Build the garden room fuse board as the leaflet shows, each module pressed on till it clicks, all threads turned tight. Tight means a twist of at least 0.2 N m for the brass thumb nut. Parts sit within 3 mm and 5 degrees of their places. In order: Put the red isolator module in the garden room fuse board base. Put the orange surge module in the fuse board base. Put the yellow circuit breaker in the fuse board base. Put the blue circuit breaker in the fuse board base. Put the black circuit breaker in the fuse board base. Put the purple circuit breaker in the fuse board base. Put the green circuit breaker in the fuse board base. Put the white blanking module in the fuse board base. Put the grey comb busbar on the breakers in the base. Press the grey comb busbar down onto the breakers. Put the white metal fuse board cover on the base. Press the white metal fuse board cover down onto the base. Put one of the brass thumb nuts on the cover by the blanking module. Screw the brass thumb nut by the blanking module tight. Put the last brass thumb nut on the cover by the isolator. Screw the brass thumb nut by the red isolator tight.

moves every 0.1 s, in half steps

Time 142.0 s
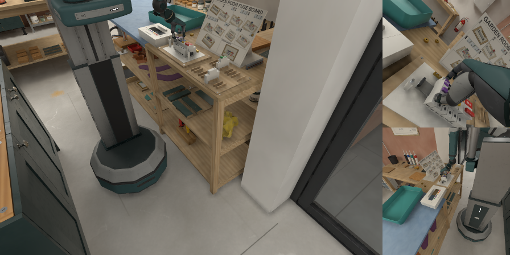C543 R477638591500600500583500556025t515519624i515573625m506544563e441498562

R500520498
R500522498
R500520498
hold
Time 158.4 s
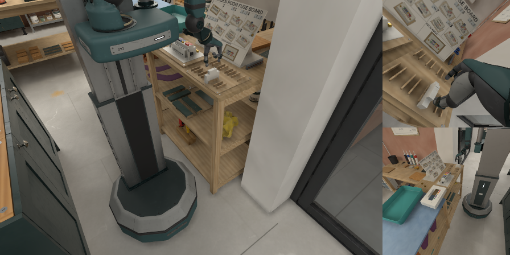C543 R521631501500600500582500557038t515511624i515583625m506543574e495490478

R492550501500498500500t500505500i500495500
R494556501
R498546500t500505500i500495500
R498526498t500504500i500495500
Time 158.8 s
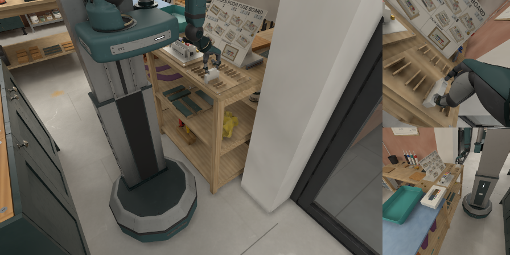C543 R520639501500600500582500557032t515515624i515579625m506543574e499500481

Rt500503500i500495500
R500500500t500503500i500495500
Rt500503500i500498500
Rt500504500i500495500
Rt501511499i501490498m500500497
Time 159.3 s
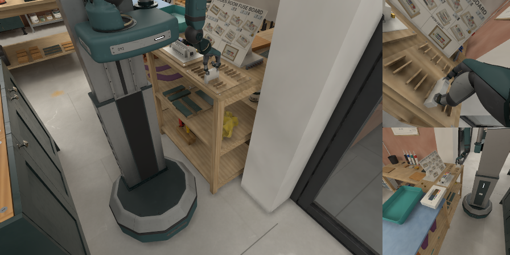C543 R520642501500600500582500557027t515517624i515574626m506543574e499501482

Rt502515497i502484496
Rt501515497m500500497
Rt501517497i502484497m500500497
R502500500m500500497
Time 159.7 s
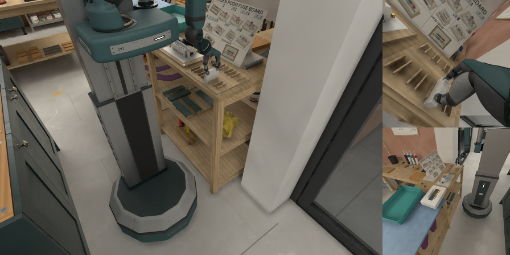C543 R520642501500600500582500557025t515518624i516573625m506543570e499501482

Rm500500497
Rm500500497
hold
Rm500500497
R500494500
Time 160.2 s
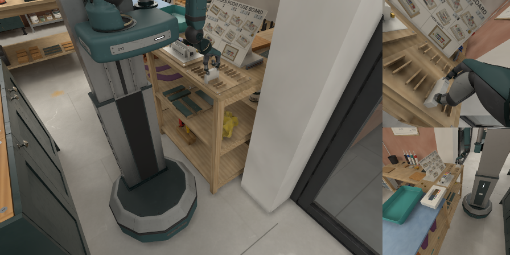C543 R521642501500600500582500557025t515518624i516573625m506543566e499501481

R500484500
R498458500m500501498
R498424498
R505404503
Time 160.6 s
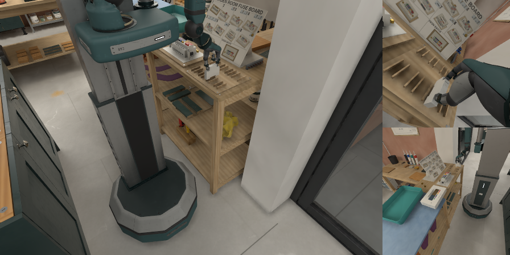C543 R521636501500600500582500557025t515519624i516573625m506544564e496493479

R516404511
R538428530
R564464549500498500500
R564490549
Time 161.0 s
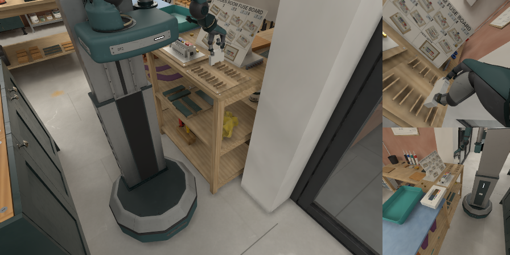C543 R526619505500600500582500557025t515519624i516573625m506544563e488481474

R536500528
R509498506500500500500
R500498498
hold
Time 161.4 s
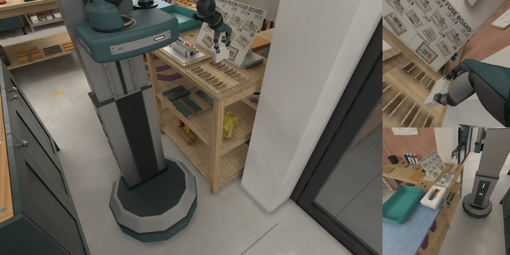C543 R532618510500600500581500558025t515519624i516573625m506544563e489482475

B498500500
B492500500
B482500500
B472500499
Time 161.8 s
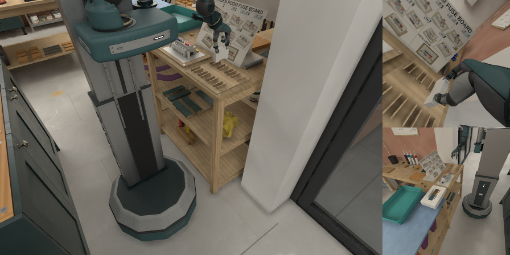C543 R532619511500600500582500558025t515519624i516573625m506544563e487482477

B463500499
B454500499
B446500499
B440500499
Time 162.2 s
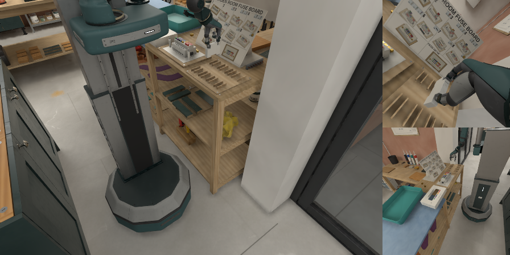C543 R521619527500600500582500558025t515519624i516573625m506544563e477482492

B435500499
B431500499
B428500498
B427500498
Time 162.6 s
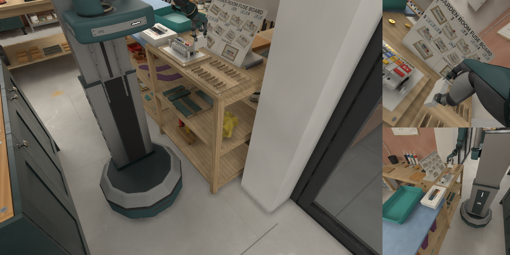C543 R505619550500600500582500558025t515519624i516573625m506544563e461482515

B427500498
B429500499
B432500499
B436500499
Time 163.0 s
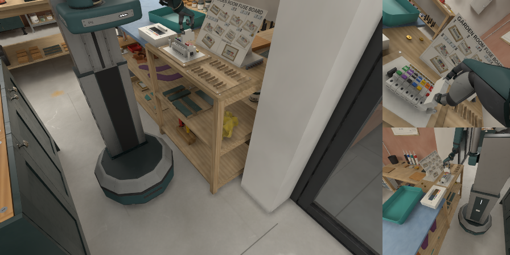C543 R490619571500600500582500557025t515519624i516573625m506544563e445482539

B441500499
Rt502517497m500501499 B448500499
B455500499
B464500499
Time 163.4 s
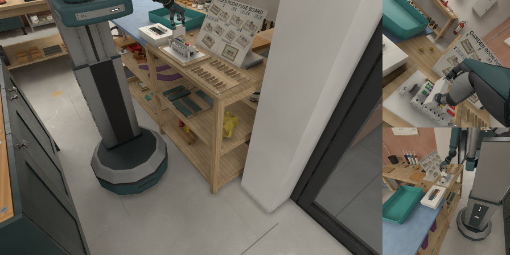C543 R476619592500600500582500557026t515519624i516573626m506545563e432482557

B473500499
B483500500
hold
hold
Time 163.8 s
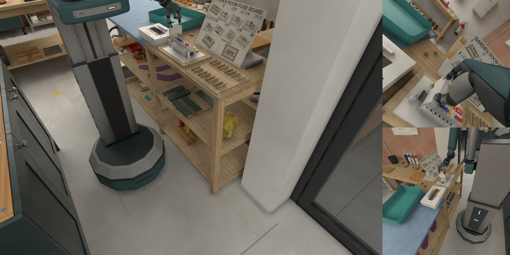C543 R471619598500600500582500557026t515519624i516573626m506545562e428482563

hold
hold
hold
hold
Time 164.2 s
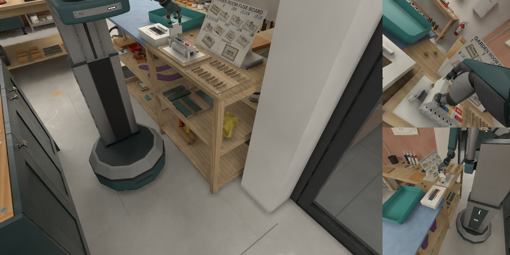C543 R472619598500600500582500557026t515519624i516573626m506545562e428482563

hold
R498508502
R497518507
R499538506
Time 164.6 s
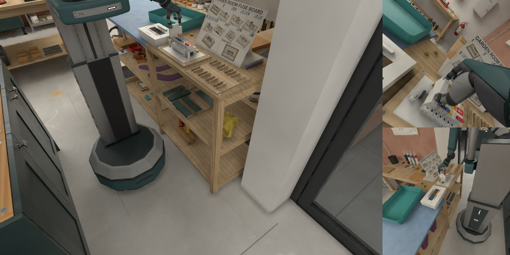C543 R471620598500600500582500557026t515519624i516573626m506545562e428483564

R502554500
R503556495
R503550493
R501542496
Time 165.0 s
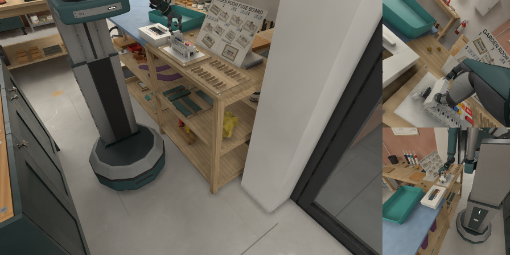C543 R472631598500600500582500557026t515519624i516573626m506545562e434492567

R500538498
R500534500
R500530500
R498524500
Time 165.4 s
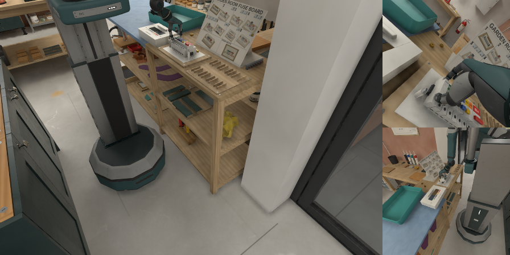C543 R472638598500600500582500557026t515519624i516573626m506545562e437499569

R498524498
R498522498
hold
hold
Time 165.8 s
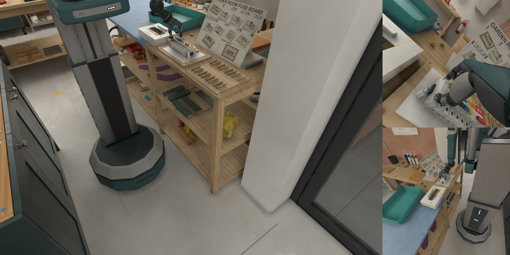C543 R472639598501600500582499557026t515518624i516573625m506545562e438500570

R498506498t500508499i500492499
R498500498t500499500i500499500
R500498498t500498500i500502500
R500494498t500496500i500504500
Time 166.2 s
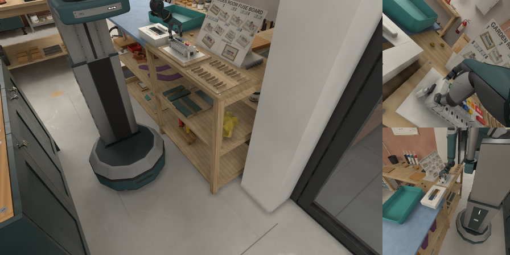C543 R472639598500600500582500557028t515517624i515575626m506545562e437500570

R500480498t500492500i500509500m500499503
R502462500t500493500i500509500m500499506
R513446504500502500500t500496500i500505500
R530442509m500500506
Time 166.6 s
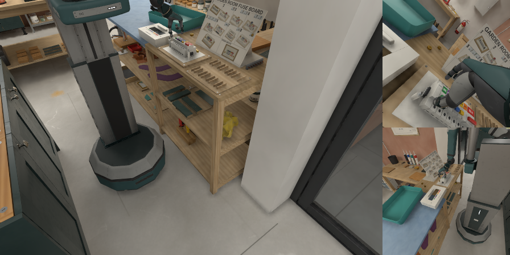C543 R474631598500600500583500556039t515510624i515583626m506544568e435494568

R562460517500504500500m500500506
R592484524500506500500
R607498527500508500500m500499503
R602500524500508500500
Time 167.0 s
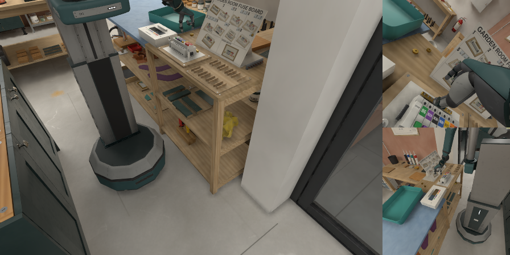C543 R489628603500600500585500553039t515510624i515583626m506544573e437494565

R564498515m500500501
R525498504
hold
hold
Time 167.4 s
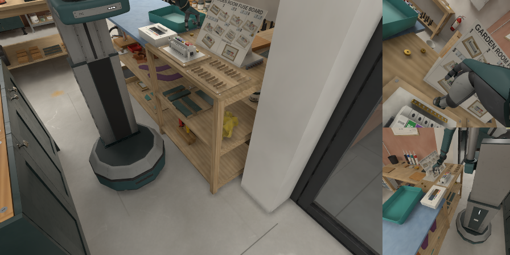C543 R497627605500600500586500552038t515510624i515583626m506544574e439497565

hold
B505500500
B514500500
B525500500
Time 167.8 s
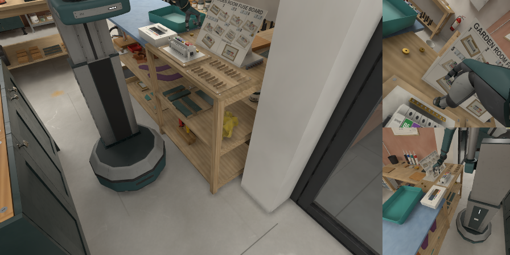C543 R499627602500600500586500552038t515510624i515583626m506544574e440497563

B535500500
B544500500
B552500500
B559500500
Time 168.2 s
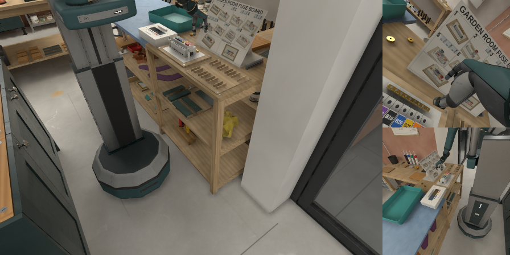C543 R510627586500600500586500551038t515510624i515583626m506544574e450497549

B565500500
B570500500
B572500500
B573500500
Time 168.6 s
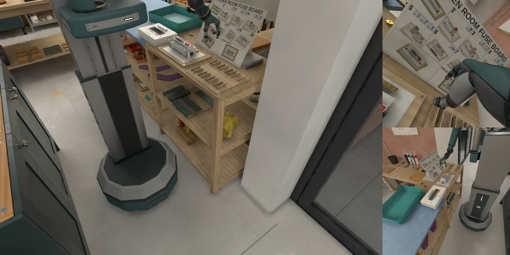C543 R526627562500600500586500551038t515510624i515583626m506544574e466497526

B572500500
B569500500
B565500500
B560500500
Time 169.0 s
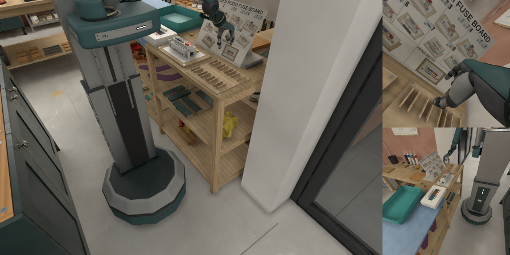C543 R542627539500600500586500551038t515510624i515583626m506544574e482497502

B553500500
B544500500
B535500500
B526500500
